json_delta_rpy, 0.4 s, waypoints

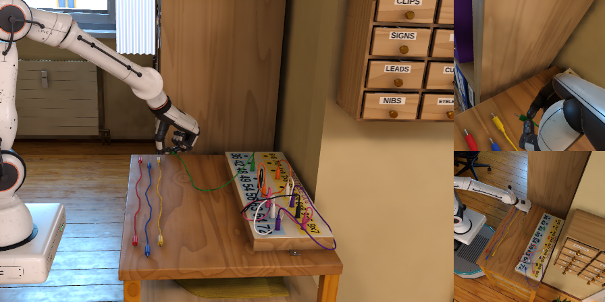R 487 345 824, -13 15 -98, 89 46 -5, 0, tips 24 53 154, 26 78 157, 9 64 89, -14 61 80, -31 60 72. Base. Camera 454 -1250 1438, 12 93 -35, 99 -11 5

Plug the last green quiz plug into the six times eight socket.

{"arm": {"position": {"x": 109.7, "y": 0.6, "z": 115.3}, "rotation": {"roll": -21.2, "pitch": -11.6, "yaw": 15.1}, "thumb": {"thumb_x": 1.9, "thumb_y": 12.9, "thumb_z": -6.3}, "index": {"index_x": 2.0, "index_y": -11.9, "index_z": -6.4}, "middle": {"middle_x": 0.0, "middle_y": 0.0, "middle_z": -0.1}, "ring": {"ring_x": -0.2, "ring_y": 0.6, "ring_z": -0.4}, "little": {"little_x": 0.9, "little_y": -0.7, "little_z": 0.5}}, "base": {"forward": -0.1, "left": 0.1, "turn_left": 0.0}}
